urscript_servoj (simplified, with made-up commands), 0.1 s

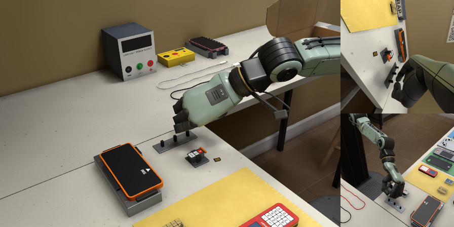R joints 14 -1 95 -27 -45 -24, 583 -224 36, 7 -69 -72, 100 10 1, 0, tips 22 43 129, 25 66 131, 8 52 86, -14 49 77. Torso joints 738. Camera 893 336 461, -36 -77 -52, -89 46 -6
servoj([0.2469, -0.0089, 1.6555, -0.4673, -0.7784, -0.4232])
rq_move(255)
set_thumb([0.022, 0.043, 0.129])
set_index([0.025, 0.066, 0.131])
set_middle([0.008, 0.052, 0.086])
set_ring([-0.014, 0.049, 0.077])
set_torso([0.738])

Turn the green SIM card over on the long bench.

servoj([0.2987, -0.0669, 1.6948, -0.2787, -0.6617, -0.6894])
set_thumb([0.023, 0.045, 0.128])
set_index([0.025, 0.065, 0.130])
